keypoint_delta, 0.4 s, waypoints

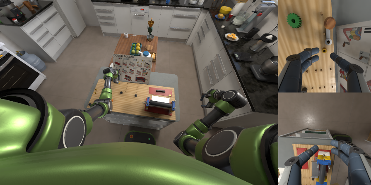R 487 662 264, 1 100 0, 0 0 -100, 31, tips 0 -25 145, 12 24 147, -12 24 146. L -238 856 604, 0 100 0, 35 0 94, 28, tips 0 23 146, 12 -22 146, -12 -22 147. Base. Head 8 62. Camera 1825, 0 88 47, 100 0 0

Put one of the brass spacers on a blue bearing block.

R500500500500500505500500496t500500500i500500500m500500500 L501542502501500504498500495t500500499i500500500m500500500 B500500500
